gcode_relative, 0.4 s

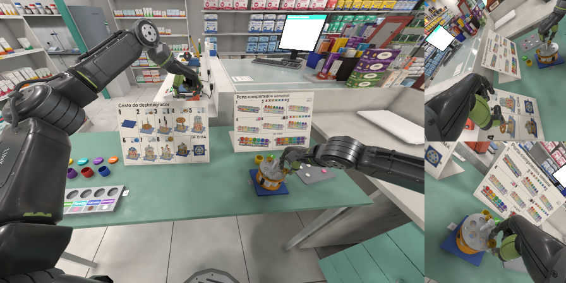R 497 -199 115, 0 0 -100, 97 26 0, 4, tips 4 32 124, 25 58 126, 7 45 69, -10 41 63, -22 40 56. L 604 200 321, 0 -1 -100, -64 77 0, 16, tips 17 -25 107, 17 -69 108, 7 -44 74, -10 -41 66, -21 -39 60. Base. Camera 107 16 551, 74 14 -65, 19 -98 0

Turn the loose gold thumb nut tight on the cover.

T1 G91 G1 X0.0 Y0.0 Z0.0 A0.0 B0.0 C0.0 S0.0
T1 M100 (thumb) 5.3 -0.5 -1.5
T1 M100 (index) -4.6 1.0 0.2
T2 G91 G1 X0.0 Y0.0 Z0.0 A0.0 B0.0 C0.0 S16.4
